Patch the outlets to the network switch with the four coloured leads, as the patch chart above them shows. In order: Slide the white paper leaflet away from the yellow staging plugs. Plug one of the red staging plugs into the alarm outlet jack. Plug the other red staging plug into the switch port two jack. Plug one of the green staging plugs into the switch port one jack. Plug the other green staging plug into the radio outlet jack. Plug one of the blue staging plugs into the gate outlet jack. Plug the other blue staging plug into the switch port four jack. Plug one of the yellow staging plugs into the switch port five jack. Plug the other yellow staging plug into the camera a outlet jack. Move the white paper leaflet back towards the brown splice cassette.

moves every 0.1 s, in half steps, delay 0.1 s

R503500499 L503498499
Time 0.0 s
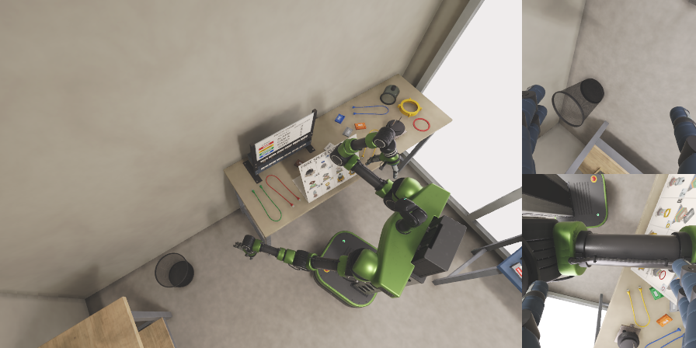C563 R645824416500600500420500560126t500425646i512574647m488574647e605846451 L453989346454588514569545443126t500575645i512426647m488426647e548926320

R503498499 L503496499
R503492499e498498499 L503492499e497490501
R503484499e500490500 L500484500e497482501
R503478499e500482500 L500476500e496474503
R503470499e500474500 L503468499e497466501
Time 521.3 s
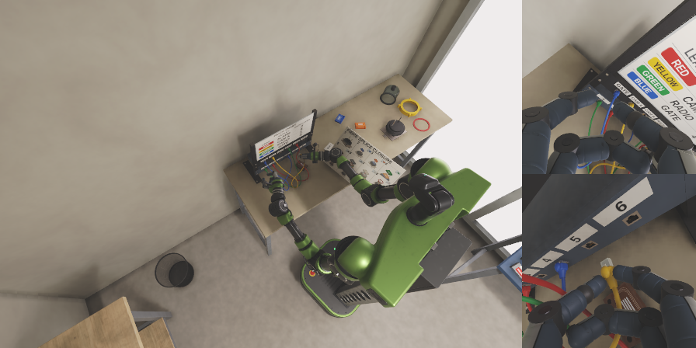C563 R555908485439569538579553532000t500489646i512512645m488478598e642859394 L499850420460555574551447567000t500513646i512479646m488522597e563862306

R481498502500490500500
R488496501500492500500
R496496500
hold
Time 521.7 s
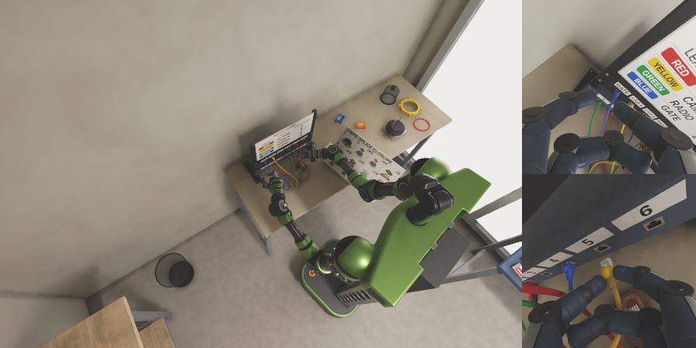C563 R551908486436569533576553538000t500489646i512512645m488478598e639857399 L499850420460555574551447567000t500513646i512479646m488522597e563862306

hold
hold
hold
R498496504501500498500
R494496508500498496500
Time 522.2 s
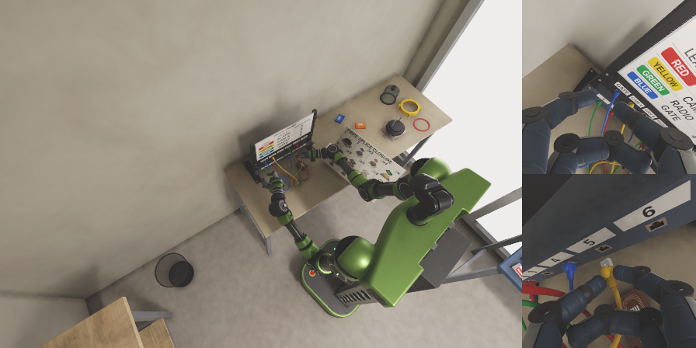C563 R551908486436569533576553538000t500489646i512512645m488478598e639857400 L499850420460555574551447567000t500513646i512479646m488522597e563862306

R493496510
R494496508
R496498505
hold
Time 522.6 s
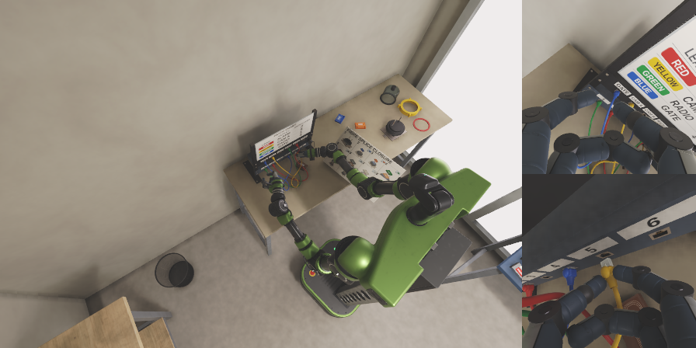C563 R550907488437570532577551539000t500489646i512512645m488478598e638856402 L499850420460555574551447567000t500513646i512479646m488522597e563862306

R499498502
hold
hold
hold
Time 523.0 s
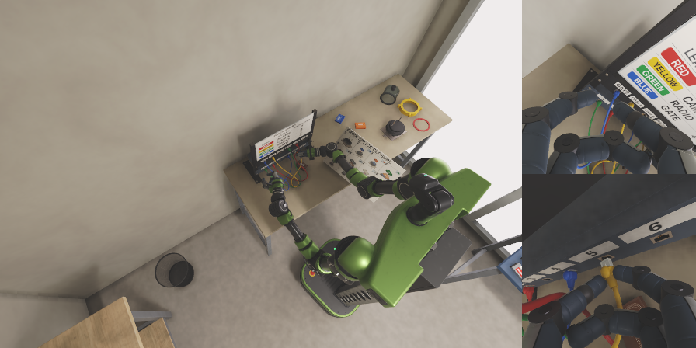C563 R550907489437570532577551539000t500489646i512512645m488478598e637855403 L499850420460555574551447567000t500513646i512479646m488522597e563862306

hold
R500498500499500502500
hold
R499496502
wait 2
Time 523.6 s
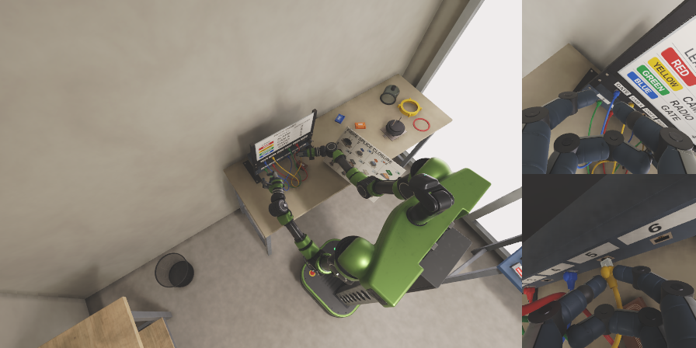C563 R549907489436570532576552539000t500489646i512512645m488478598e637855403 L499850420460555574551447567000t500513646i512479646m488522597e563862306

hold
hold
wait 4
R501498498502500501500
R503498499502502501500
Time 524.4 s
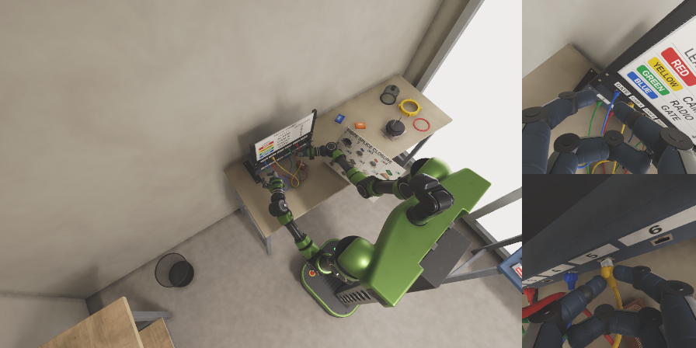C563 R549907489436570532576552539000t500489646i512512645m488478598e637855404 L499850420460555574551447567000t500513646i512479646m488522597e563862306

R503498499502506501500
R499496497500512500500
R495496496500520500500
R493496497500526500500
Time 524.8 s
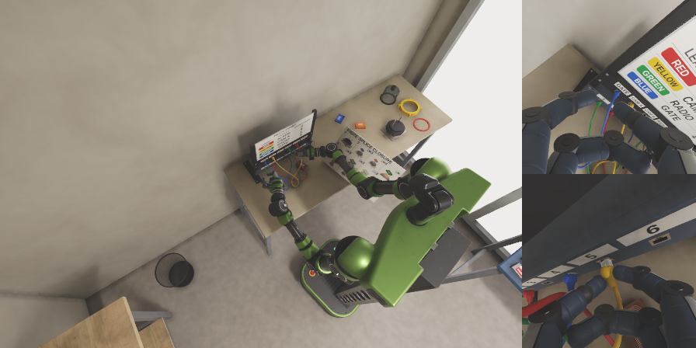C563 R549907489437570534577552537000t500489646i512512645m488478598e637855402 L499850420460555574551447567000t500513646i512479646m488522597e563862306

R491498496500528500500
R492498498500520500500
R494498499502512501500
R496498500502506501500
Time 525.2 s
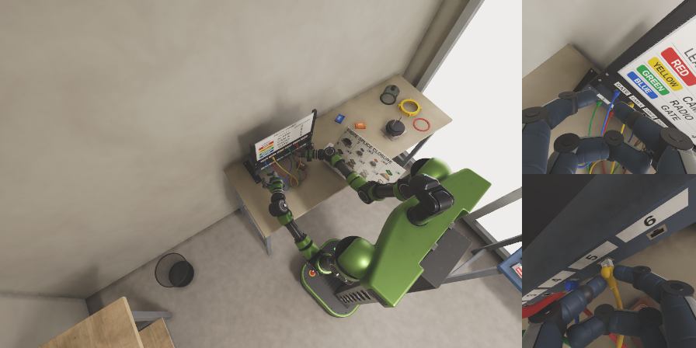C563 R548907489443570543582552524000t500489646i512513645m488478598e638858397 L499849420460555574551447567000t500513646i512479646m488522597e563862306

R497498501
hold
R497498501500500500500
hold
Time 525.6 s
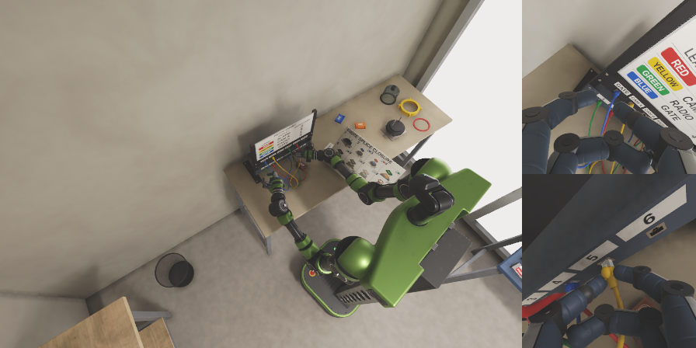C563 R548907489444570545583552522000t500489646i512513645m488478598e638858396 L499849420460555574551447567000t500513646i512479646m488522597e563862306

hold
R498498504
R496498505
R495500506
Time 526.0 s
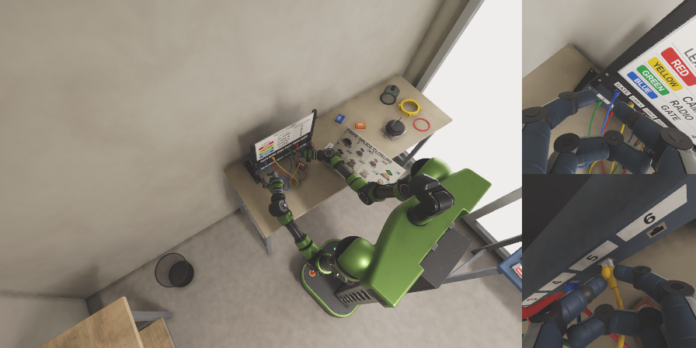C563 R548907489444570545583552522000t500489646i512513645m488478598e638858396 L499849420460555574551447567000t500513646i512479646m488522597e563862306

R494500508
hold
hold
R495498506
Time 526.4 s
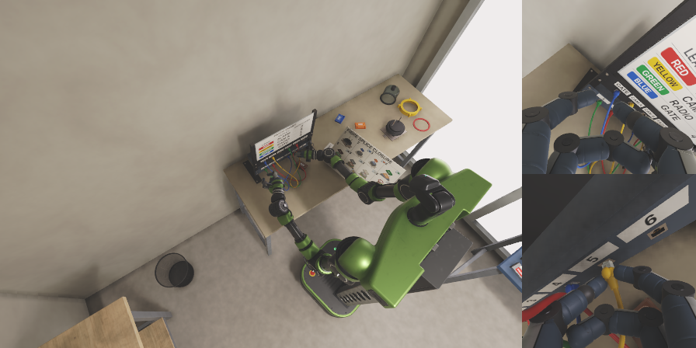C563 R548907489444570545583552522000t500490646i512513644m488478598e637858396 L499849420460555574551447567000t500513646i512479646m488522597e563862306

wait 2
R494498508
R493498510
R490500511
R489500513
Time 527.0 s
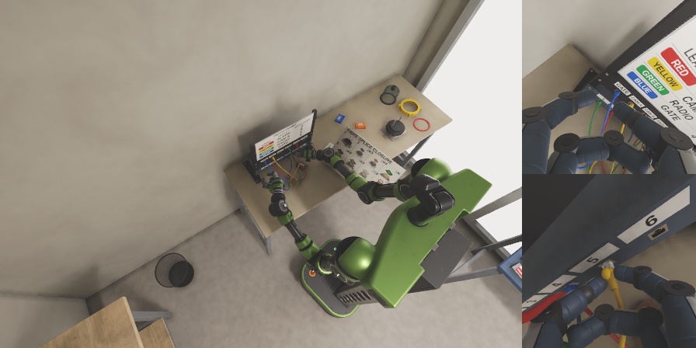C563 R547907489444570545583552522000t500490646i512513644m488478598e637857397 L499849420460555574551447567000t500513646i512479646m488522597e563862306

hold
hold
hold
hold
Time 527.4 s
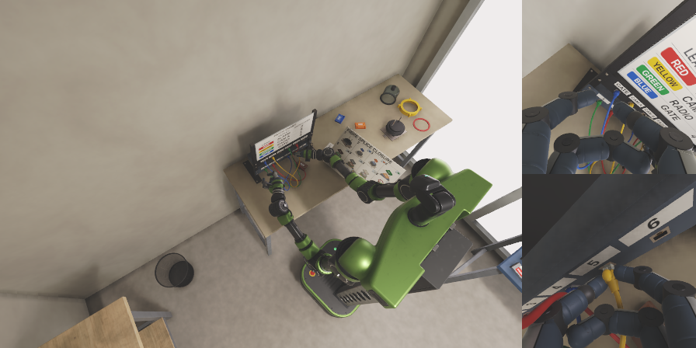C563 R547907490444570545583552522000t500490646i512513644m488478598e637857398 L499849420460555574551447567000t500513646i512479646m488522597e563862306

R490500511501502498500
R489500514504506497500
hold
R490498511
hold
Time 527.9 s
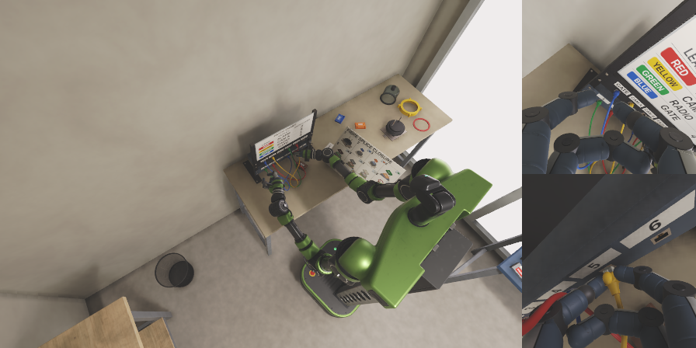C563 R546908491446570547584551520000t500490646i512513644m488478598e636857397 L499849420460555574551447567000t500513646i512479646m488522597e563862306

R493498510500500500500
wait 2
R495498506
R496498505
R496498503
hold
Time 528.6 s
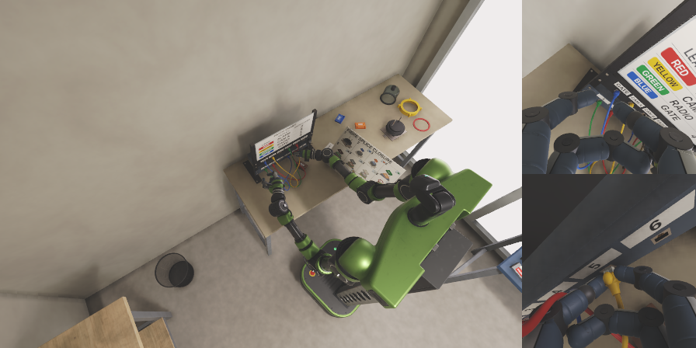C563 R546908491447570547584551520000t500490646i512513644m488478598e636857397 L499849420460555574551447567000t500513646i512479646m488522597e563862306

R497498501
hold
R496498503
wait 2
Rt500483499i500515499
Rt500481498i500514498
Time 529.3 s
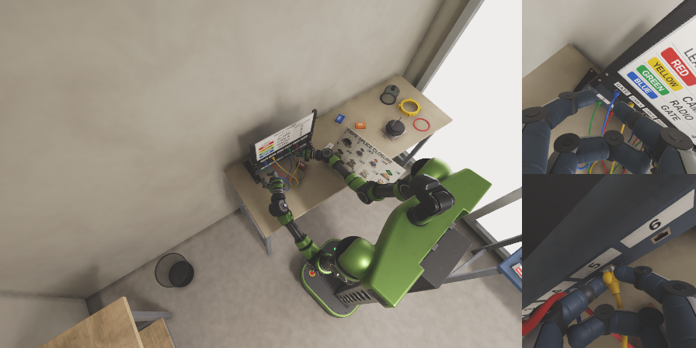C563 R546908491447570547584551520000t500490646i512513644m488478598e636857397 L499849420460555574551447567000t500513646i512479646m488522597e563862306

Rt500483496i500512496
Rt500478498i500510499
Rt500477502i500502502
Rt500480506i500499503
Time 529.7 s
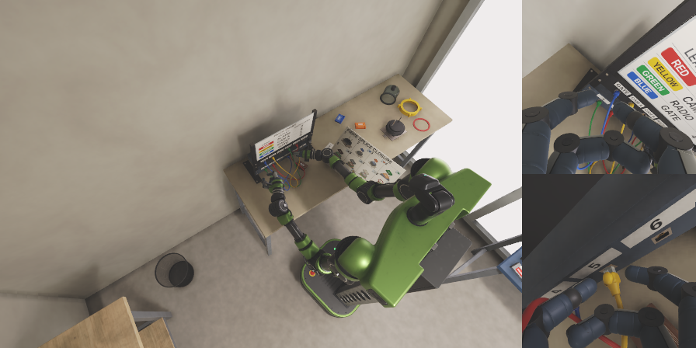C563 R546908491447570547584551520008t500477641i512525640m488478598e636857397 L499849420460555574551447567000t500513646i512479646m488522597e563862306

Rt500485507
R495496506
hold
Ri500499500
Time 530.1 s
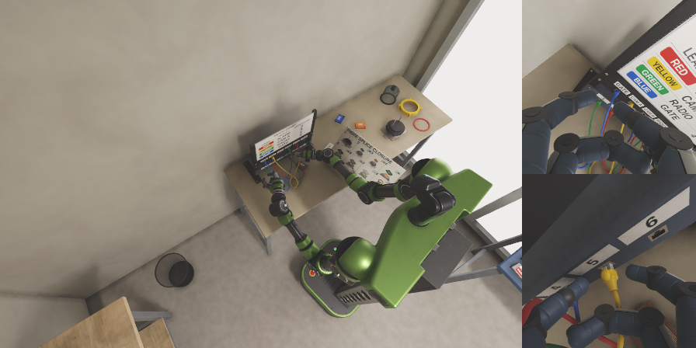C563 R547907490446570547584551521015t500470645i512525643m488478598e637857396 L500849420460555574552447567000t500513646i512479646m488522597e563862306

hold
hold
R496500503
R499500497
R502498492500504500500
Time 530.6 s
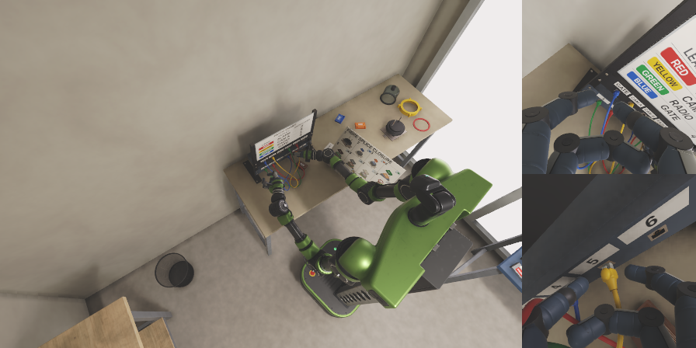C563 R547908490446570547584551521016t500469646i512524643m488478598e637857396 L499849420460555574551447567000t500513646i512479646m488522597e563862306

R505496489500506500500
R506494487500508500500t500491501
R507494486t500490501
R505496489500504500500t500491501i500500501
